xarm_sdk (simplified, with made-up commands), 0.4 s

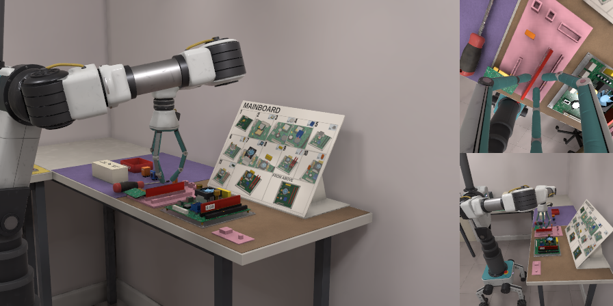R 497 -11 66, 0 0 -100, -6 -100 0, 24, tips 0 -18 200, 16 9 199, -16 9 199. Base. Camera -541 -1380 510, 67 71 -21, 73 -69 0
arm.set_servo_cartesian([497.1, -11.0, 66.1, -179.8, -0.2, -3.4])
arm.set_gripper_position(117)
arm.move_thumb(0.0, -18.4, 199.7)
arm.move_index(16.1, 9.2, 199.5)
arm.move_middle(-16.0, 9.2, 199.4)
base.move(0.0, 0.0, 0.0)

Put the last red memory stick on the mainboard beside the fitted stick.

arm.set_servo_cartesian([497.5, -11.4, 59.0, -179.8, -0.2, -3.4])
arm.set_gripper_position(118)
arm.move_thumb(0.0, -18.6, 199.7)
arm.move_index(16.2, 9.2, 199.4)
arm.move_middle(-16.0, 9.3, 199.4)
base.move(0.0, 0.2, 0.0)
